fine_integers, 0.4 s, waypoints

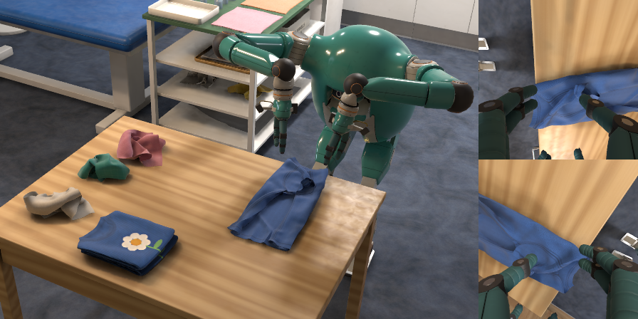R 577 -72 872, 25 14 -96, -85 -45 -28, 61, tips 0 -40 146, 12 38 146, -12 38 147. L 560 88 870, 24 -13 -96, 97 2 24, 61, tips 0 39 145, 12 -38 146, -12 -38 146. Base. Camera 2227 600 1978, -75 -37 -55, -46 89 2
57707,-7168,87182,-24762,14815,-2087,6059,0,-3965,14560,1152,3816,14641,-1151,3793,14702,56043,8809,86987,20314,20312,1085,6053,0,3945,14547,1151,-3827,14626,-1152,-3810,14633,0,0,0

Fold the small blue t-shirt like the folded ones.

52311,-6382,85018,-19979,16674,-5369,6359,0,-4132,14558,1152,4028,14640,-1151,3992,14702,51581,7357,84919,18420,18445,5042,6304,0,4157,14544,1151,-4017,14622,-1152,-4023,14632,5,1,0
